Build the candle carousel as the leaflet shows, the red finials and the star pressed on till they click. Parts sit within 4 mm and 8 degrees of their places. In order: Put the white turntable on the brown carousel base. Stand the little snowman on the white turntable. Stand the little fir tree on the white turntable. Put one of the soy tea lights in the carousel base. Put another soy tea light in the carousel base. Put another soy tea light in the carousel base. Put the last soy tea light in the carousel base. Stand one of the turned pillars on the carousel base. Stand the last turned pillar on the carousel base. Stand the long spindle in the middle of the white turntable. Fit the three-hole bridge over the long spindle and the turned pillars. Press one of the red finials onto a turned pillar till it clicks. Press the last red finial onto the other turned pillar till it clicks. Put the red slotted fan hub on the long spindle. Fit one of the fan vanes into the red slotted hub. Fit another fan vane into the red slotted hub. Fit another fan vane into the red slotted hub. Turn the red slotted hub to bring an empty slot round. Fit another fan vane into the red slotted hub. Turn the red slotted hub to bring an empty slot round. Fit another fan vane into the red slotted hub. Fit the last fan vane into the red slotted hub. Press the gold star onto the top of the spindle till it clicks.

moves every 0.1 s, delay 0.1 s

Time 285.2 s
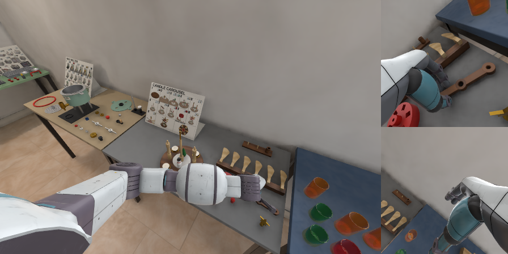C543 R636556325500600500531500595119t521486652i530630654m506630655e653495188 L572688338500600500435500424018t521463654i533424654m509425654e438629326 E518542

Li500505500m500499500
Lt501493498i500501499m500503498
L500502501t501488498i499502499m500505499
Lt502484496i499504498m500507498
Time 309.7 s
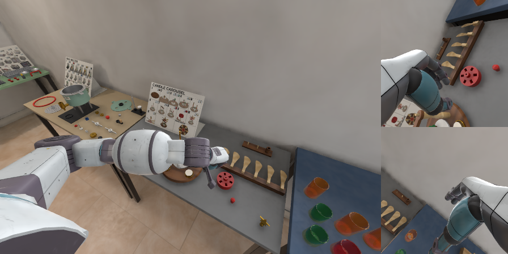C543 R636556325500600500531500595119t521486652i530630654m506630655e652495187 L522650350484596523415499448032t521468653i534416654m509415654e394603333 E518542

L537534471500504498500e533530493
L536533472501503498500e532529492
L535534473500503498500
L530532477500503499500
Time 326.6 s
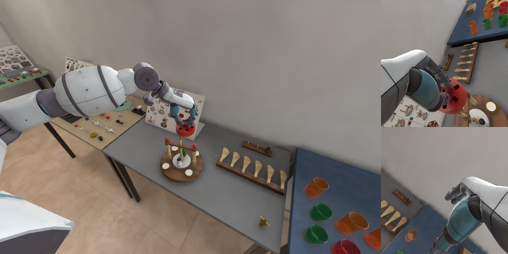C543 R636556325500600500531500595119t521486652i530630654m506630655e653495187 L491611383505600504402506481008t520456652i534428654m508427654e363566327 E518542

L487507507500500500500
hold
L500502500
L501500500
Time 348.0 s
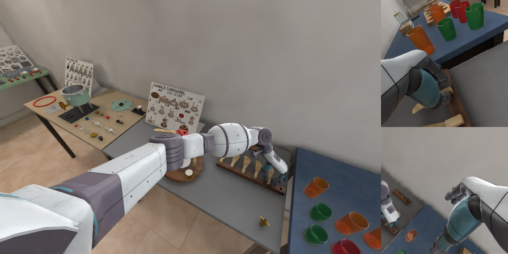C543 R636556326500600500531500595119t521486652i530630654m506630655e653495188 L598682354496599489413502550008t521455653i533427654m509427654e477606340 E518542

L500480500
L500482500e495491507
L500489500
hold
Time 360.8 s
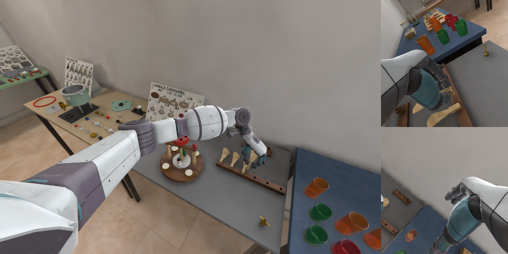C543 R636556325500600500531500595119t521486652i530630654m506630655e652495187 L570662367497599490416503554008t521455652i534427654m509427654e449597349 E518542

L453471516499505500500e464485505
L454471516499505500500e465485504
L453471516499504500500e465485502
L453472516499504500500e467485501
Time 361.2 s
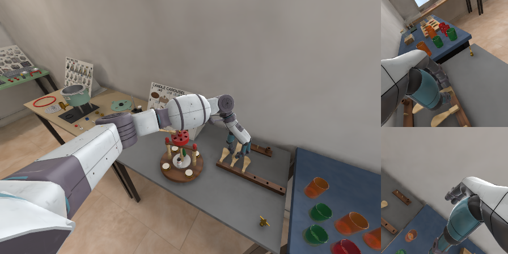C543 R636556325500600500531500595119t521486652i530630654m506630655e653495187 L550650374498600490419504559008t521455652i534427654m509427654e432592352 E518542

L452472517500505500500e468484500
L453472517500505500500e469484500
L452473516499504500500e470484499
L452473516499504500500
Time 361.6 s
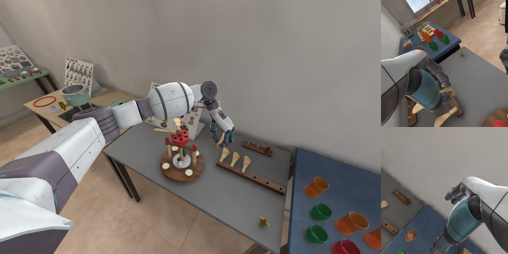C543 R636556325500600500531500595119t521486652i530630654m506630655e653495187 L531638381499600491423505564008t521455652i534427654m509427654e418585352 E518542

L452472517499505500500
L452475516499505500500
L452477516499505500500e476484496
L454482516500504500500e478485496
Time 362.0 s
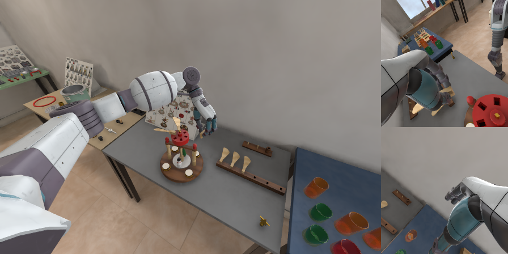C543 R636556325500600500531500595119t521486652i530630654m506630655e653495188 L511627388499600490427506568008t521455652i534427654m509427654e406580350 E518542

L458488515500504500500e482489496
L470499510
L485505506499502501500
L495506502
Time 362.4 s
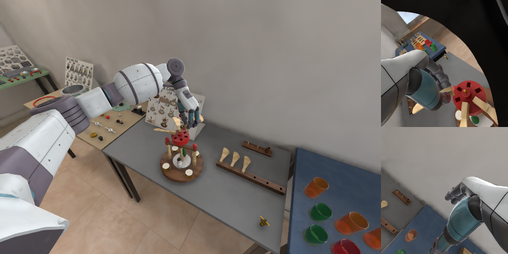C543 R636556326500600500531500595119t521486652i530630654m506630655e653495188 L495622394500600491431507572008t521455652i534427654m509427654e398575348 E518542

hold
hold
L500499500
hold
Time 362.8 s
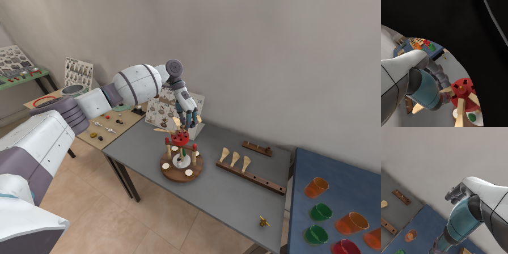C543 R636556325500600500531500595119t521486652i530630654m506630655e652495187 L492623394499599490432507573008t521455652i534427654m509427654e397576348 E518542

hold
L500505501500501499500
L500509501
L499510500500501499500
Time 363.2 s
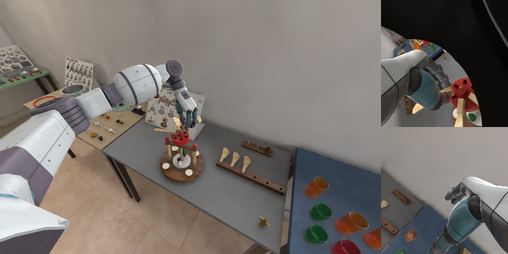C543 R636556325500600500531500595119t521486652i530630654m506630655e653495188 L493624395499600490432507573008t521455652i534427654m509427654e398576348 E518542

L499508500
L500509500
L500510499
L500509500
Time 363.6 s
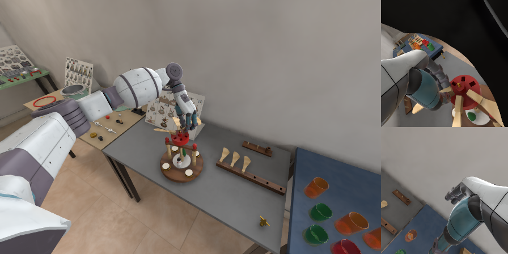C543 R636556325500600500531500595119t521486652i530630654m506630655e653495188 L492628395500600490433507574008t521455652i534427654m509427654e398578348 E518542

L500507500
L501504500
L500502500
hold
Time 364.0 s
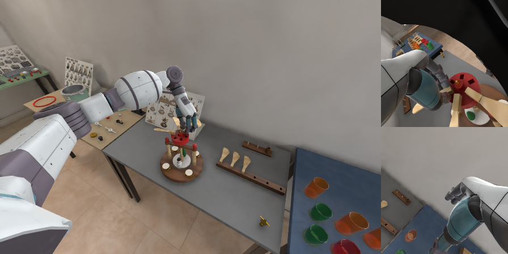C543 R636556325500600500531500595119t521486652i530630654m506630655e652495188 L492630395500600490433507574008t521455652i534427654m509427654e398579347 E518542

hold
L499502501500497500500
L498502502500494500500
L496501503500489500500
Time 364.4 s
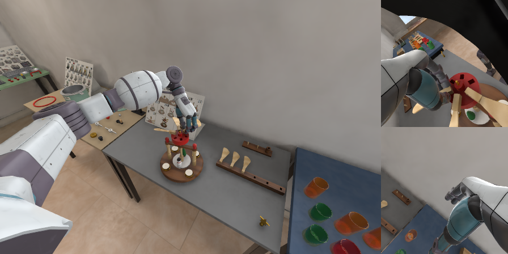C543 R636556326500600500531500595119t521486652i530630654m506630655e652495188 L492631395500600490432507573008t521455652i534427654m509427654e398579347 E518542

L494501503499484500500e481498491
L493501503499481500500e477497489
L493501503500480499500
L493501503500480499500
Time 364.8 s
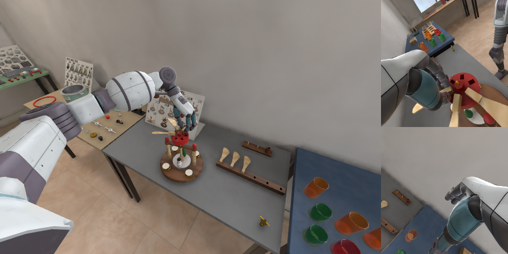C543 R636556325500600500531500595119t521486652i530630654m506630655e653495188 L490631396502599490416507554008t521455652i534427654m509427654e391578344 E518542

L493501502500480500500
L493501502500480500500
L493501501500480499500
L492501501501480499500
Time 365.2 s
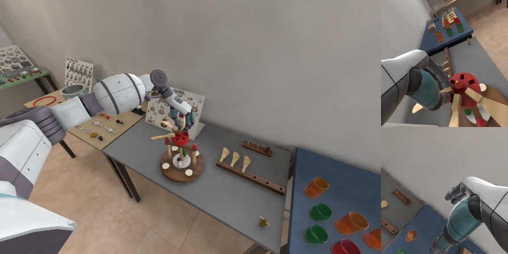C543 R636556325500600500531500595119t521486652i530630654m506630655e653495188 L488631397503600491405506532008t521455652i534427654m509427654e382578339 E518542

L492501500501480499500e475493484
L492501499500480499500e477491485
L492501499500480499500
L493501499500481500500
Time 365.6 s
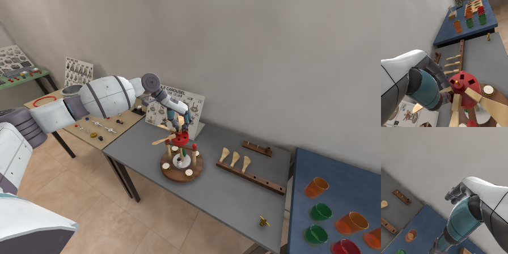C543 R636556326500600500531500595119t521487652i530630654m506630655e653495188 L485631398506600493400506500008t521455652i534427654m509427654e372575333 E518542

L494501498500482500500
L495501498500486499500
L496501499501491499500
hold
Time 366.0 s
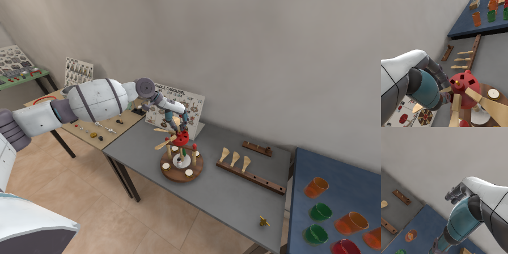C543 R636556326500600500531500595119t521486652i530630654m506630655e653495188 L482631398508600494403506478008t521455652i534427654m509427654e365573328 E518542

L500501499500499500500
L501501500
hold
hold
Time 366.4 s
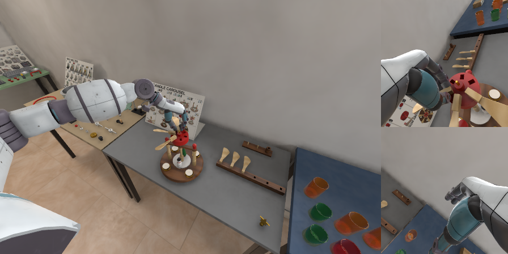C543 R636556326500600500531500595119t521486652i530630654m506630655e653495188 L482631398508600495403506475008t521455652i534427654m509427654e364572327 E518542

Lt502482494i498510497m500509497
Lt500497499i500502499m500502499
Lt500501500i500499500m500499500
hold
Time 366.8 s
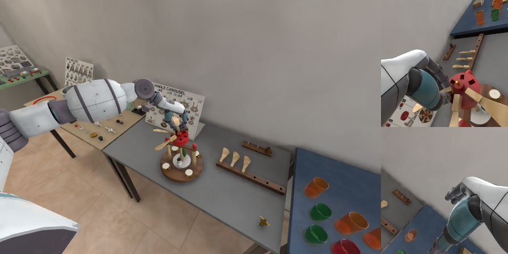C543 R636556326500600500531500595119t521486652i530630654m506630655e653495188 L482631398508600495403506475009t521456652i533427654m509426654e364572327 E518542

Lt500501500i500499500
Li500499500m500500499
Lt500503500i500497500m500498500
Li500498500m500498500
Li500499500
Lt501502500i500501500
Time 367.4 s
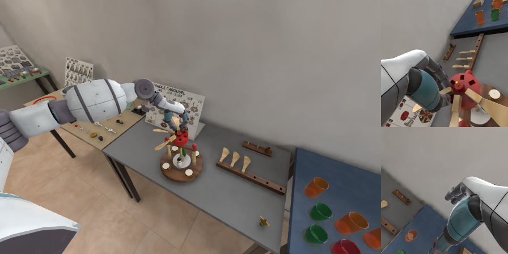C543 R636556326500600500531500595119t521486652i530630654m506630655e653495188 L482631398508600495403506475015t521459652i534423654m509423654e364573327 E518542

hold
Lm500501500
hold
L500498500
L500491500
L502483499t500503501i500498500m500498500
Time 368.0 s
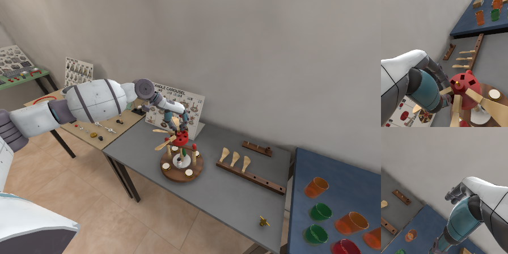C543 R636556326500600500531500595119t521486652i530630654m506630655e653495188 L482631397508600495403506475015t522460652i534424654m509424654e364572327 E518542

L508477497500502500500i500497500m500497500
L519479494500505500500
L533487491499508500500i500498500e521501519
L543500489499510501500t500501500
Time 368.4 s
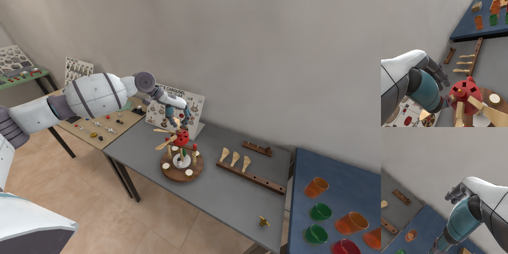C543 R636556326500600500531500595119t521486652i530630654m506630655e653495188 L486622396508600495403507478020t521462653i534422654m509421654e366571329 E518542

L548511488499512501500m500499500
L548519487499512501500
L546524486499512500500
L545526486500511500500e537516518
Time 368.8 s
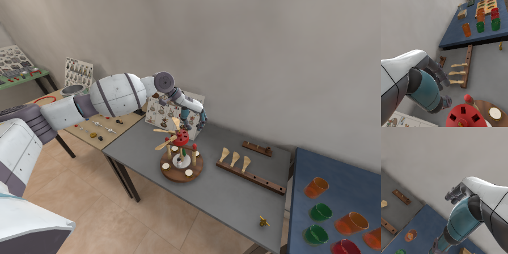C543 R636556325500600500531500595119t521486652i530630654m506630655e652495188 L502624391506600492400505492022t521463653i534421654m509421654e380576338 E518542

L544527486500511500500
L544527487500511500500
L545528487500511501500
L545528488500511501500
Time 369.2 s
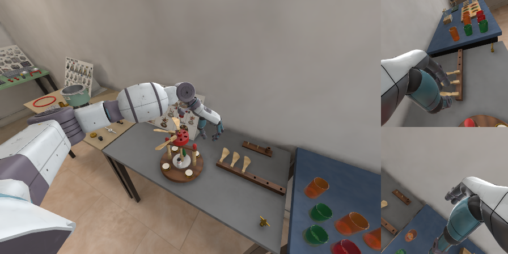C543 R636556325500600500531500595119t521486652i530630654m506630655e653495187 L521635385504599491401505509022t521463653i534421654m509420654e396583345 E518542

L544528488500511500500e545514510
L543529487500511500500
L544527487500511501500
L544529486500511501500
